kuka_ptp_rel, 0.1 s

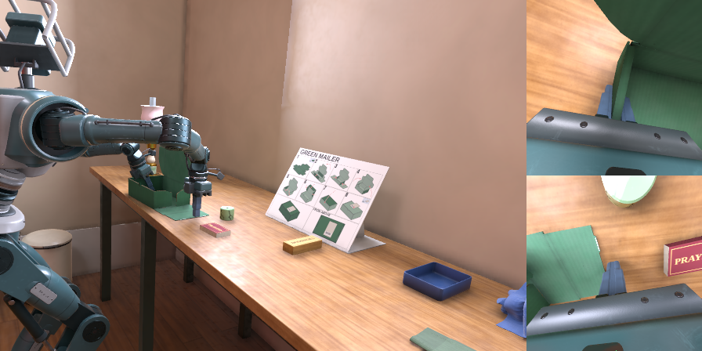R joints 96 48 -114 94 -87 71 -133, 486 -261 807, 0 0 -100, -4 -100 0, 0. L joints 53 36 -63 104 40 -83 55, 529 148 800, 45 -3 -89, -5 -100 0, 9. Torso joints 323. Base. Camera -311 -1382 1226, 69 70 -19, 72 -69 8

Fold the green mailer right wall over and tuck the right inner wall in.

R: PTP_REL {A1 -0.06, A2 -0.03, A3 -0.01, A4 0.04, A5 -0.05, A6 -0.06, A7 0.08}
L: PTP_REL {A1 -0.02, A2 -0.01, A3 -0.01, A4 0.09, A5 -0.04, A6 -0.06, A7 0.08}
L: GRIP(0.0)
